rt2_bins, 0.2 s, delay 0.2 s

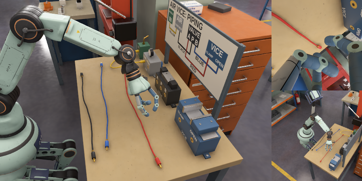R 562 -218 100, 26 -54 -80, 35 -72 60, 36, tips 0 28 102, 21 13 146, -22 13 147. Base. Camera 342 -771 711, 22 73 -64, 96 -28 1

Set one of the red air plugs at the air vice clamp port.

0 122 87 118 127 128 107 191 128 128 128 128 128 128 128 128 128 128 128 128
